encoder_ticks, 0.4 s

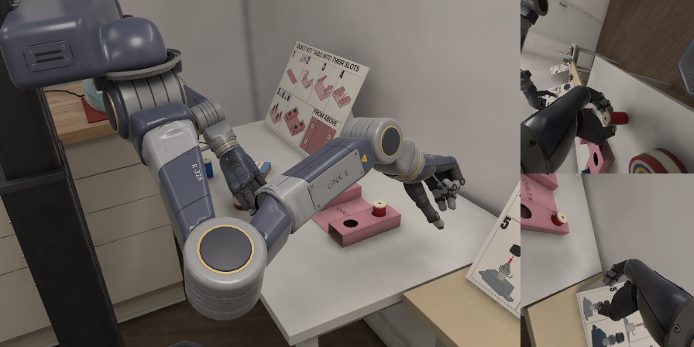R joints 83 66 -88 104 55 -50 -22, 523 -359 912, 33 -33 -88, 80 59 8, 39, tips 15 20 124, 23 74 126, 6 74 125, -10 41 65, -21 39 60. L joints 52 54 -122 122 35 -43 -29, 305 -11 813, 45 -11 -88, 25 97 1, 22, tips 15 -29 123, 24 -66 125, 6 -66 124, -10 -40 60, -21 -40 54. Torso joints 550. Base. Camera -2 -917 1391, 30 84 -46, 92 -38 -10
2989,2796,1048,3231,2669,1481,1800,39,15,20,124,23,74,126,6,74,125,-10,41,65,-21,39,60,2644,2667,665,3438,2444,1559,1720,22,15,-29,123,24,-66,125,6,-66,124,-10,-40,60,-21,-40,54,550,0,0,2048

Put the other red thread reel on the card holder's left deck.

2989,2796,1048,3231,2670,1481,1800,39,15,20,124,23,74,126,6,74,125,-10,41,65,-21,39,59,2592,2727,798,3510,2543,1466,1752,8,16,-39,120,23,-59,123,6,-61,123,-10,-42,57,-21,-40,52,550,0,0,2048
